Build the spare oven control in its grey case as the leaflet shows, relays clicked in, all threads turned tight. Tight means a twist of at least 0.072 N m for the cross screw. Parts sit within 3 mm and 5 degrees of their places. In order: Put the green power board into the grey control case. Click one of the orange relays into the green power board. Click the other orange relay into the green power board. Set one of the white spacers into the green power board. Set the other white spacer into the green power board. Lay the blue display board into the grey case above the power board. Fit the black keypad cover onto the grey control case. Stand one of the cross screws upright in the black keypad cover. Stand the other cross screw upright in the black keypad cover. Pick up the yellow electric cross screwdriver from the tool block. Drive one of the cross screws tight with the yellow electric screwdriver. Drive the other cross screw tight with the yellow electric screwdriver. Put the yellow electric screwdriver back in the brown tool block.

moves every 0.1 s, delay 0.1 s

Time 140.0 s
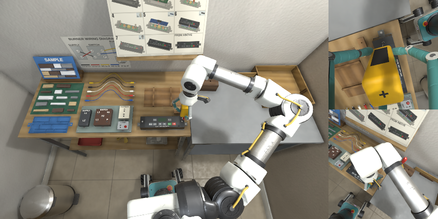C564 R525694340500600500427500431041t500470698i523512698m477512698e609628312

hold
hold
hold
hold
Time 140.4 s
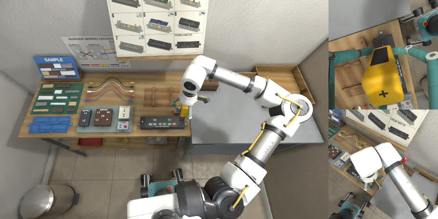C564 R525694340500600500427500431041t500470698i523511698m477512698e609628312

Rm534473483
hold
hold
hold
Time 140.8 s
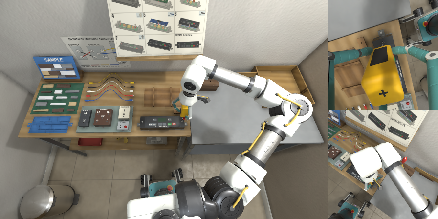C564 R525694340500600500428500431041t500470699i524510698m478512698e609628312

Ri464477483m532472483
Ri463479483m530471483
Rm528469483
Ri461481484
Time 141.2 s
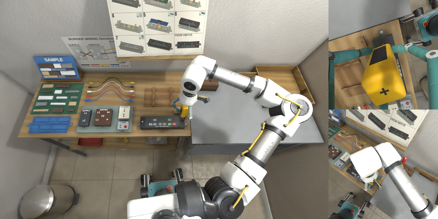C564 R525694340500600500428500431042t500470699i526508698m480514697e609628312

hold
Rt500535489i460482484m527468484
hold
Ri460483484m526467484
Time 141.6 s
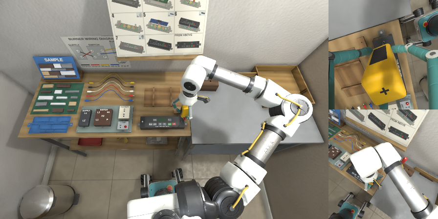C564 R525694340500600500428500430042t500470699i526509698m480513697e609628312

hold
hold
hold
hold
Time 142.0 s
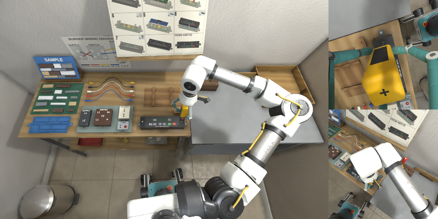C564 R525694340500600500428500431041t500470699i524511698m478512698e609628312

hold
hold
Rm529468483
hold
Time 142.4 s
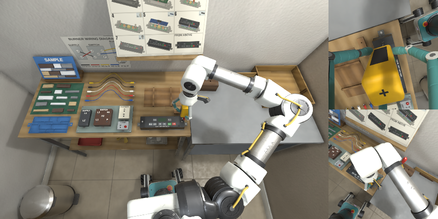C564 R525694340500600500428500431041t500470699i524511698m478512698e608628312

hold
Ri462482484m528466483
hold
hold
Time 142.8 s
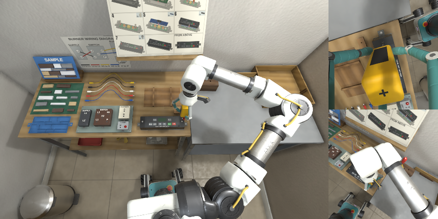C564 R525694340500600500428500431041t500470699i523511698m477511698e608628312

hold
hold
hold
hold
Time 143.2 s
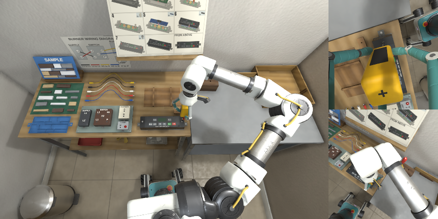C564 R525694340500600500428500431041t500469699i522512698m476510698e608628312

hold
Ri466480485m530469483
hold
hold
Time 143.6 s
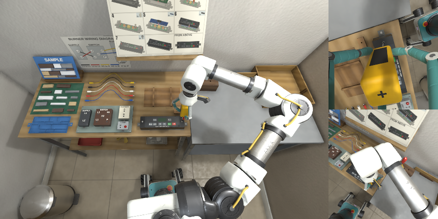C564 R525694340500600500428500431042t500469699i522512698m476510698e608628312

hold
Ri467478485m531470483
hold
hold
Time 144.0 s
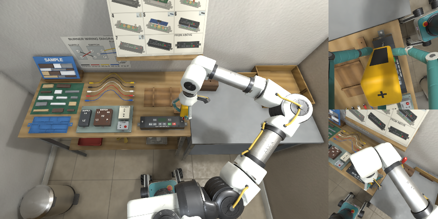C564 R525694340500600500428500431042t500470699i521512698m475510698e608628312

hold
hold
Ri468477485m532471483
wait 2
R499502499
R499503499
Ri469476485m533472483
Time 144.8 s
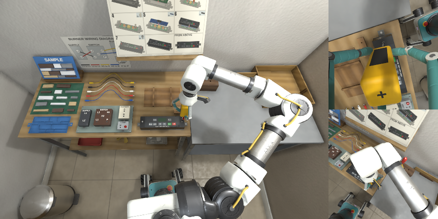C564 R525694340500600500427500431042t500469699i521512698m475510698e608628312

hold
hold
Ri464481485m527469484
Ri460485485m523466485
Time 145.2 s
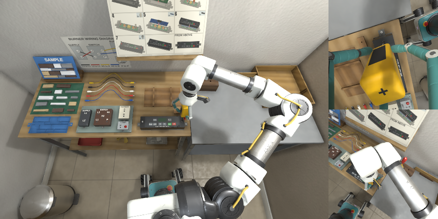C564 R525694340500600500428500431042t500469699i527506698m482514697e609628312

Rt500537487i464498488m523459483
Ri464504489m521455482
Rt501534488i464509490m518450482
Rt501531489i462511490
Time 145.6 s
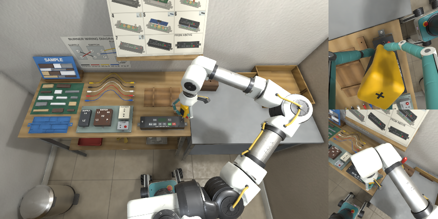C564 R525695340499600500428499430037t500475697i524494696m490523696e609629311

Rt501532489i460510489
Rt501531489i459510488
R499501499500501500500t501530489i458510487
R499500499500496500500t501527490i458512487m517448482e503499497
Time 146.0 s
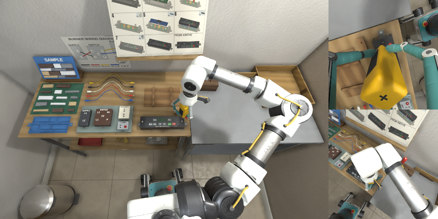C564 R525695340499600500428499431036t500477697i523499696m487525697e609629312

R499499499500488500500t501526491i458515488m516449483
R499498499500485500500t501525492i458516488m514448484
R499497498t502523493m513447485
R499494498t502523493m512447485
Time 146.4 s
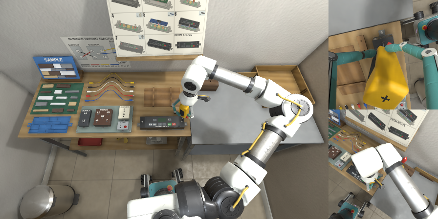C564 R525695340499600499436499423036t500479696i522497696m490527696e609628311

R499491498t502522493m513448485
R497485499t502522492
R495476499t502522492
R484473499501502500500t502521493i465508489
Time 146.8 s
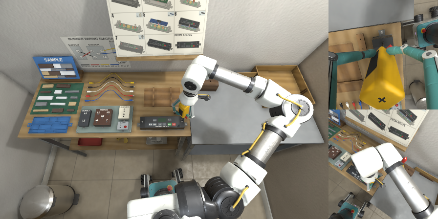C564 R525693339499600499440498420034t500478697i513510696m476521700e608628311

R465474499501504500500t500524492i479481489m540475482
R445478499502505501500
R430482498502506502500e450479526
R425488496502506501500
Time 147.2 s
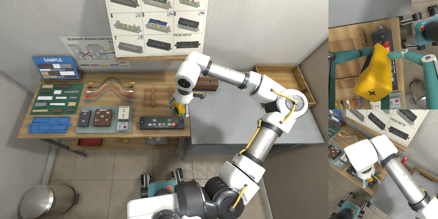C564 R516689339499600498438498422033t500471699i511510696m483517699e600624314

R427498498501506501500t500530490i477483488m528476485
R428499499500506501500
R429498498500506501500
R432499497501505502500
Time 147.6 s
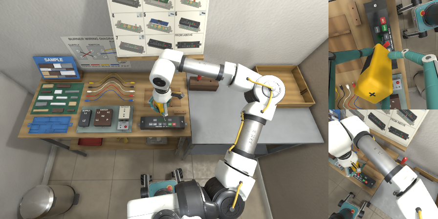C564 R493687339499600500433499426033t500471699i512510696m483517699e581618324

R436503497501505502500
R447506498501504501500
R461508498501503501500e465501506
R476507498e481501503
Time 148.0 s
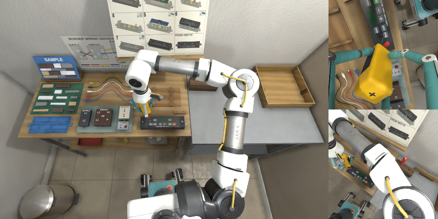C564 R472688339498600500428498430033t500471699i512510696m483518699e562617329

Re494501501
hold
hold
R499498499
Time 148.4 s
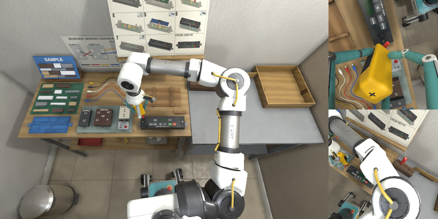C564 R467690339498600500428498431033t500471699i512510696m483518699e557617330

hold
hold
R499494499
R499490498
R500488495503500503500
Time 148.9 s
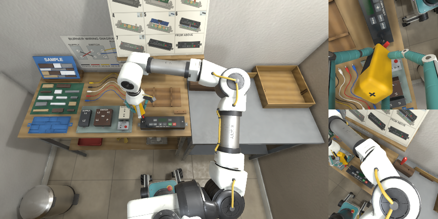C564 R466689339497600500428498431033t500471699i512510696m483518699e557617330

R501489491506500507500
R502491489508500509500
R503493489508500510500
R501496491
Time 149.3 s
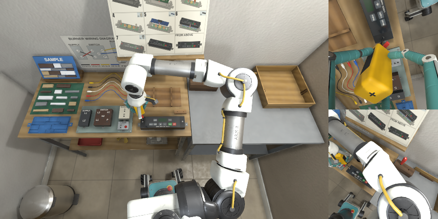C564 R466686337490599507428497431033t500471699i512510696m483517698e561615328

hold
hold
R499498499
hold
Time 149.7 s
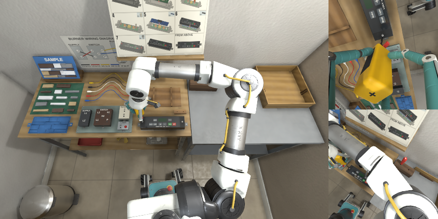C564 R466686336486598510428496431033t500471699i512510696m483517698e565614327

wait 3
R499499499
hold
hold
R499502499
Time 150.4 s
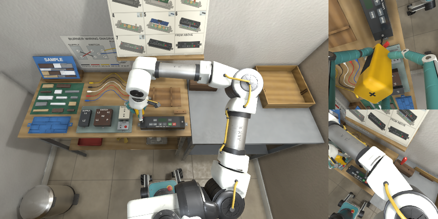C564 R466686336486599509428496431033t500471699i512510696m483517698e565615327

R500505499
R500507499
R500507499
R499506499
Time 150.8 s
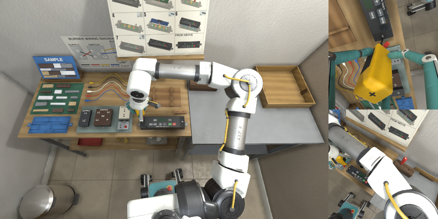C564 R467688336486599509428496431033t500471699i512510696m483517698e565615328

R499505498
R499504498
R499504498
R500504499
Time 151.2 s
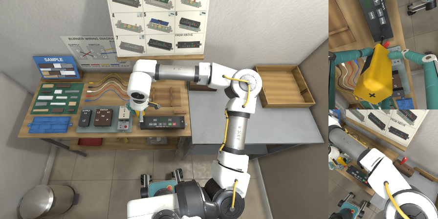C564 R466690336486598510428496431033t500472699i512510696m483518698e565616329

R500504500
R500504499
R500504498500500500500
hold
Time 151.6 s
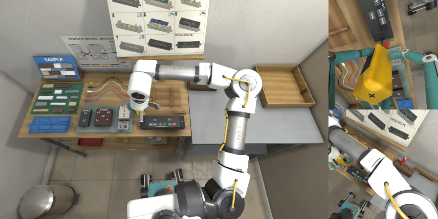C564 R466690337485598510428496431033t500472698i512510696m483518698e565617329

R498504498
hold
R497504499
hold
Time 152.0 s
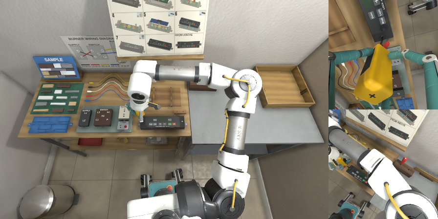C564 R466690336485598510428496431033t500472698i512510696m483518698e565617329

R498505500
R499505501
R500505501
R501505500i479482489
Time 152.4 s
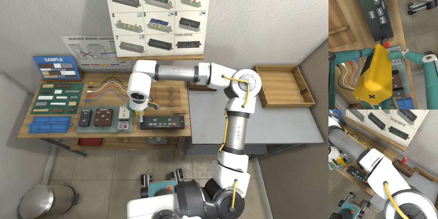C564 R466690337485598510428496431033t500472698i511510696m482518698e565617329

hold
R500505498
hold
hold
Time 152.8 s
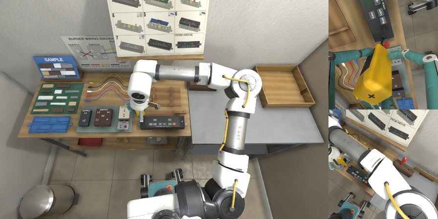C564 R466691337485598510428496431033t500472698i512510695m483518698e565617329

R499505498
hold
hold
hold
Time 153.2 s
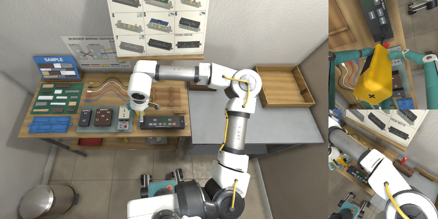C564 R466691337485598510428496431033t500472698i512510695m483518698e565617329

R499505499
hold
hold
R499505499
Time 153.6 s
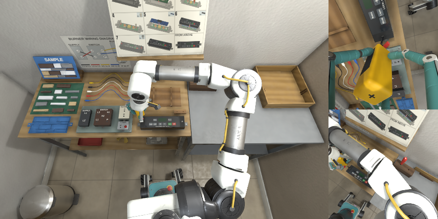C564 R466691337485598510428496431033t500472698i512510695m483518698e565617329

hold
hold
R499505498
hold
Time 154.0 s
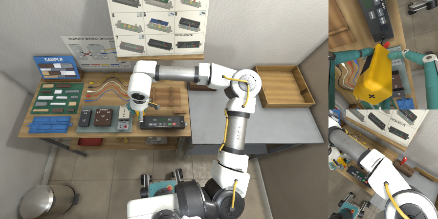C564 R466691337485598510428496431033t500472698i512510695m483518698e565617329

hold
R499505499
hold
hold
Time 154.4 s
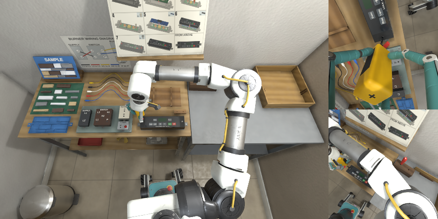C564 R466691337485598510428496431033t500472698i512510695m483518698e565617329

hold
hold
hold
hold
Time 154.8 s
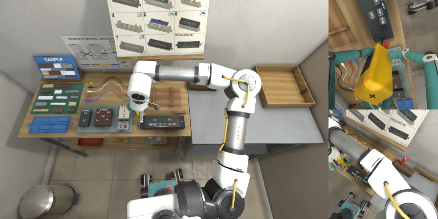C564 R466691337485598510428496431033t500472698i513510696m484518698e565617329

hold
Ri477484489m526475486
Ri475485489m524474487
Ri472486488m522473488
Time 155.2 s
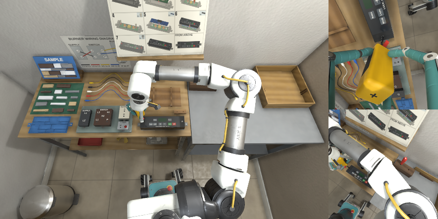C564 R466691337485598510428496430034t500471698i516508696m487520697e565617329

Rt500530490i470488488m519472489
Ri468490488m516471490
Rt500531490i465495488m511468491
Ri464497488m508466491
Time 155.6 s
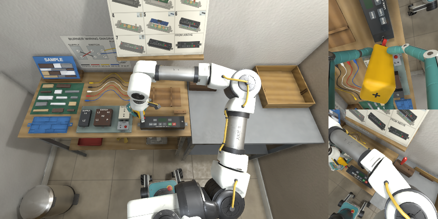C564 R466691337486598510429497430035t500471698i521503696m494522696e565617329

Ri463498488m508465491
R499503499500498500500i462499488m507464491
R500501499500491500500t501531490i462500488m507462491
R501500500500487500500t501531490i462501487m506461490
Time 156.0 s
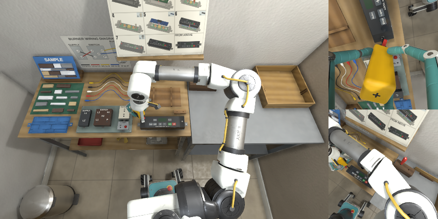C564 R466691336486599509432497427035t500472698i519505696m492522696e565618329

R500499500500490501500t501530490i461500487m507459490
R499498500500495501500t501529490m509458488
R498496499t501529491m511457488
R498491499t501529491i464498487m512456487
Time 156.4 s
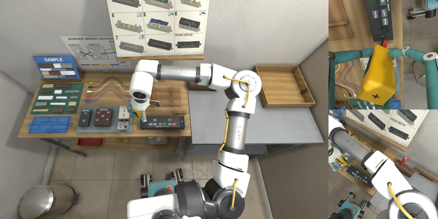C564 R467691336484598508440497420034t500473698i516508696m488522697e566619329

R498485499500501500500t501529491m512456487
R498479499t501529491i464499486m512455486
R498475499i474485488m524472486
R499474498
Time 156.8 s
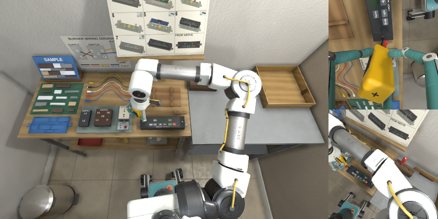C564 R467690335485599507441497419034t500472698i515508697m486521699e567619328

R499477497
hold
R500500499
hold
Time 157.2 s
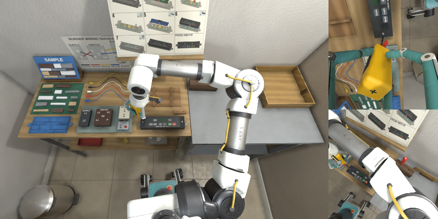C564 R467684336484598508440497420030t500472698i512505695m488521698e567616328

hold
hold
hold
R504493501500502500500
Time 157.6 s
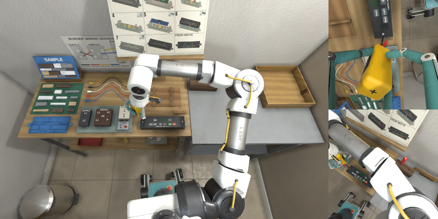C564 R467684336484598508440497420030t500472698i512505695m488521698e567616328

R510487504500504500500
R523478510499507499500e521492491
R537475516499509499500
R551480522499512499500
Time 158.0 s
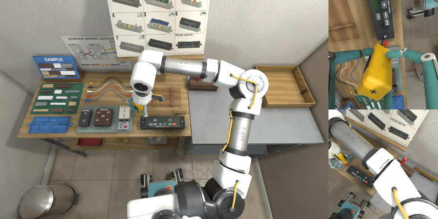C564 R474679339485599508435496424030t500472698i512505695m488521698e572614326

R561488526499513499500
R566495529499514498500
R568497530499514498500
R567498530499514498500
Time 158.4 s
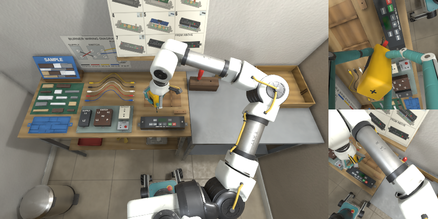C564 R492677348487599508425496434030t500472698i512505695m488521698e584616322

R568498529499514499500i479488490e544512479
R567498529499514499500e541511478
R568497530500514498500e537510478
R567498529500514498500e533513480
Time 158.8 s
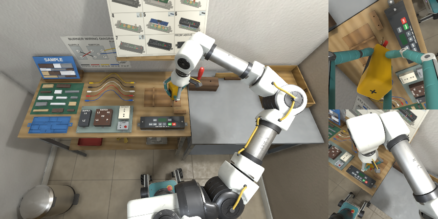C564 R514677358490599508415496447030t500472698i512505695m488521698e599620315

R567498530500514498500e529512481
R567498530500514498500e527511481
R568498529500514498500e524510482
R568497529500515499500e521510484
